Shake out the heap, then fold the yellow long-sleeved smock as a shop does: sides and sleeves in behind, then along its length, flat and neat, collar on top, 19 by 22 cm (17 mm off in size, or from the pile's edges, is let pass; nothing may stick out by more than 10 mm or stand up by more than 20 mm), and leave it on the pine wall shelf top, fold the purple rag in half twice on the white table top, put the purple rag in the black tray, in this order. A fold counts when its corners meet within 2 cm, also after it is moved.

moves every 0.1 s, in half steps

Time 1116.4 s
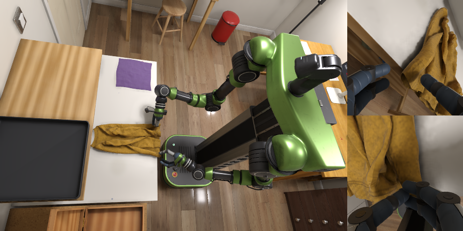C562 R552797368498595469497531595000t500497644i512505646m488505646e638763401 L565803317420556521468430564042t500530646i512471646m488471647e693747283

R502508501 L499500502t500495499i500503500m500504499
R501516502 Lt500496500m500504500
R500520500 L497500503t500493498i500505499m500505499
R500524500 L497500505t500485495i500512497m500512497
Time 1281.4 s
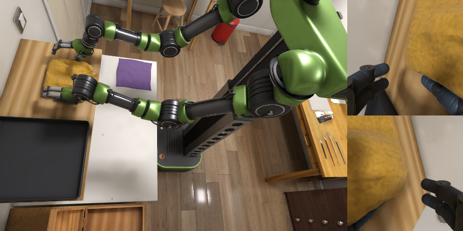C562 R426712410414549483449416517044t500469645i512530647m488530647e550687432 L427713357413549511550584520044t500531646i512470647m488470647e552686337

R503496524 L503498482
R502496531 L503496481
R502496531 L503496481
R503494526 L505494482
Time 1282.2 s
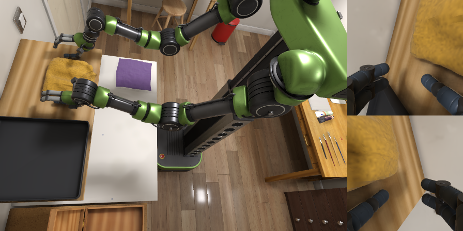C562 R426710417414549483449416517044t500469645i512530647m488530647e550687435 L429710352413549511550584520044t500531646i512470647m488470647e553687335

R519470509 L519470493
R521472507 L519470495
R516476504 L516474498
R511484501 L512482499
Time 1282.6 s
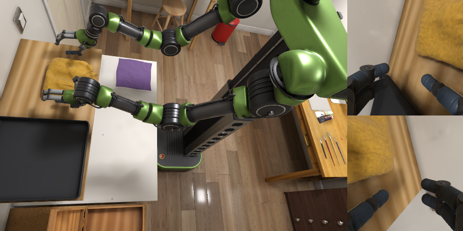C562 R429706418414549483449416517044t500469645i512530647m488530647e551688436 L431706351413549511550584520044t500531646i512470647m488470647e554688334

R506490500
hold
hold
hold
R506492498498502501500t500505500i500494500m500495500 L506494500502498501500t500495500i500506500m500506500
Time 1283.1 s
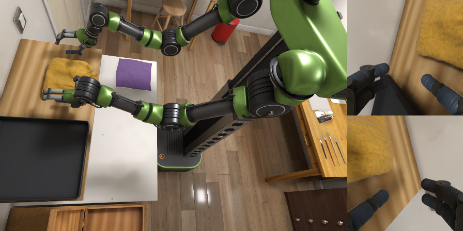C562 R429705418414549483449416517044t500469645i512530647m488530647e551688436 L431705351413549511550584520044t500531646i512470647m488470647e554688334

R511486495494506500500 L511486501506496500500
R520476490487512497500t500505500m500495500 L519474503514490498500t500495500i500506500m500506500
R528466488480516495500t500505500i500496500m500495500 L526464503522484496500t500499499i500502499m500502499
R536458486473520493500t500507499i500494499m500495499 L535458505528478494500t500492498i500506498m500506498
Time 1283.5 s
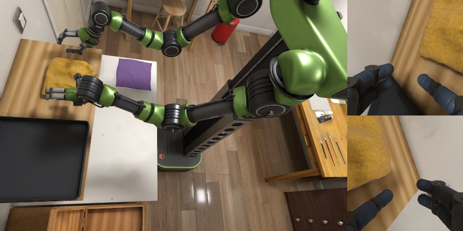C562 R432701417414549485449418527031t500476645i512524647m488524647e553689435 L434701351413549509549582530033t500526645i512476646m488476647e555689334

R543456484469524492500t500502500i500498500m500497500 L543458505532476495500t500497500i500502500m500502500
R550464484467526493500t500506498i500494498m500495499 L549466505534474495500t500495499i500504499m500504499
R553474488465528493500t500499500i500501500m500500501 L553476504534474497500t500490497i500509498m500509498
R556484491465528493500 L555484503534472497500t500501501i500499501m500499501
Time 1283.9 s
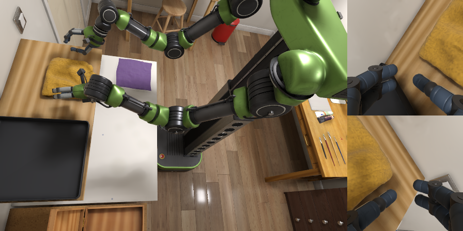C562 R440696415414550489451428549024t500479644i512520646m488521646e557692435 L442696352414550506545573552017t500517643i512483645m488483645e560692333

R560490492465528495500t500497501 L559490502536472496500i500497501m500497501
R562494493465528495500m500501500 L563492501536472496500
R564494493465528495500 L565494501536472496500
R567496494465528495500 L566494500534472497500
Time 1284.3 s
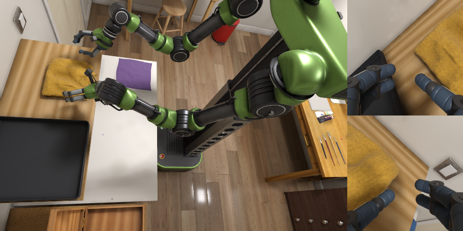C562 R450695414414551493459441570027t500477645i512522646m488522647e565697436 L452695352414551502536559572027t500523646i512478646m488478647e568697333

R567496494463528496500 L566496500535472499500
R567496494463528496500 L566496500535472499500
R567496494465528495500 L566498500534472497500
R564498493465528493500 L565498503536472494500
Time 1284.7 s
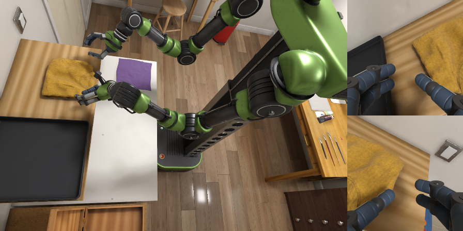C562 R460695413415553497471458586027t500477645i512522646m488522647e576702436 L462695352415553498524542587027t500523646i512478646m488478647e579702332

R562500493466526491500 L563500501536472494500
R562502491466526491500 L561502502535474492500
R562506491466526489500 L561506502535474490500
R563512489466526489500 L561510504535474490500
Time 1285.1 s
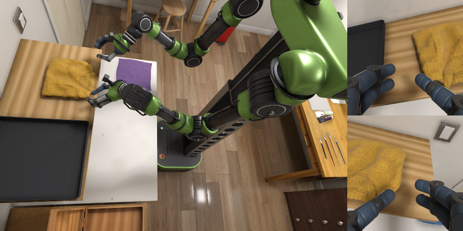C562 R470696411418557499483477596027t500477645i512522646m488522647e585705437 L472696353418557496511523597027t500523646i512478646m488478647e588705331

R563514489465526487500 L563514503535474490500
R559518490465526487500 L561518502535474490500
R556520491465526487500 L556520501535474490500
R550522492465526487500 L550522501537474490500
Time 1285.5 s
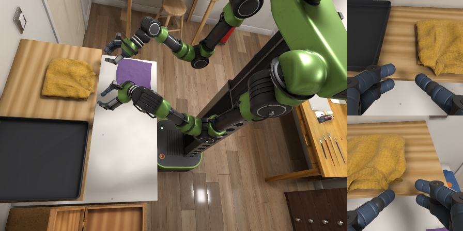C562 R480699410422563499497498600027t500477645i512522646m488522647e596707438 L482699353422563496497502600027t500523646i512478646m488478647e599707330

R544522494465526487500 L544524502536472488500
R536524496467528486500 L536526502534472487500
R531526498470530483500 L530526502531470485500
R527528499472530483500 L525528501529470484500
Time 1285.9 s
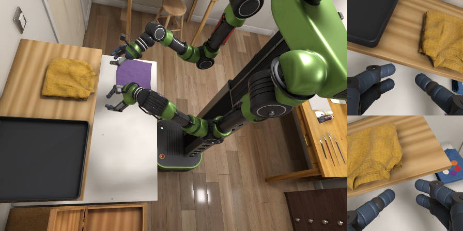C562 R486703409428569499513516598027t500477645i512522646m488522647e603708439 L488703353428569497480484597027t500523646i512478646m488478647e607708330

R525532499474530480500 L523530500527470484500
R523534500474530480500 L523534500526470482500
R520536499474532480500 L521536500526470482500
R516540500474532480500 L519540501526468482500
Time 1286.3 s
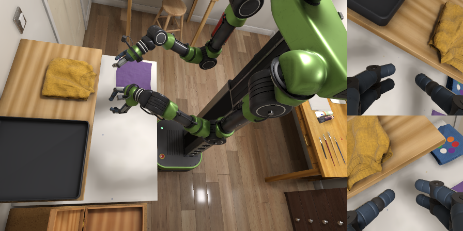C562 R489709409436577500533528590027t500477645i512522646m488522647e607708439 L491709353436577496462473588027t500523646i512478646m488478647e611708329

R515542500476532480500 L515542500526468482500
R511540501478528481500 L511540501524470483500
R509536502481526483500 L506536500522474483500
R504528501484520488500 L504528501517482487500
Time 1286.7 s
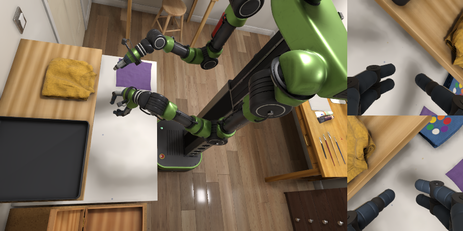C562 R491716409445584499550534580027t500477645i512522646m488522647e609708439 L493716353445583497445466576027t500523646i512478646m488478647e613708329

R504520501490514492500 L504520499512488492500
hold
L504504499502496499500
hold
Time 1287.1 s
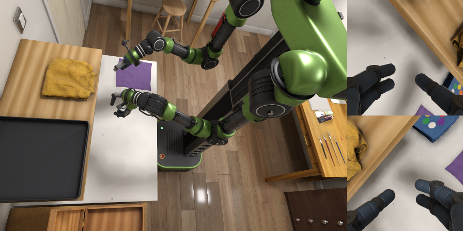C562 R491718409447585499554535576027t500477645i512522646m488522647e610708440 L493718353447585498441464572027t500523646i512478646m488478647e613708329

R502500499
hold
hold
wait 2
B498495500
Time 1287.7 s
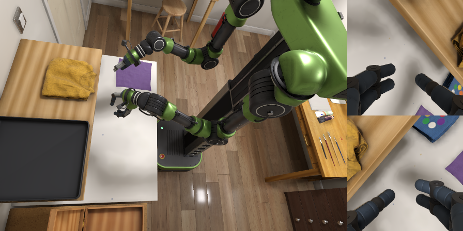C562 R491718409447585499554535576027t500477645i512522646m488522647e610708440 L493718353447585498441464572027t500523646i512478646m488478647e613708329

B495486500
B491476500
R505498511498500501500 B487466500
B484458500
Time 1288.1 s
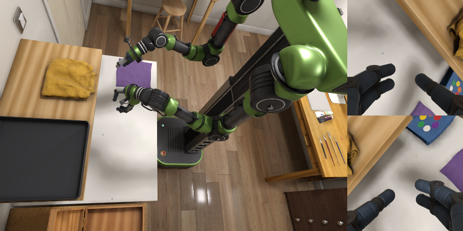C562 R494718418447585499554535576027t500477645i512522646m488522647e613708449 L496719362447585498441464572027t500523646i512478646m488478647e617708338

B482451500
B480445500
B478441501
B477439501
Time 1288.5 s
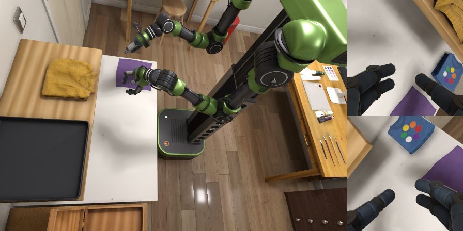C562 R503718443447585499554535576027t500477645i512522646m488522647e621708473 L504718387447585498441464572027t500523646i512478646m488478647e625708362

B477439500
B477439500
B477441500
B479445500
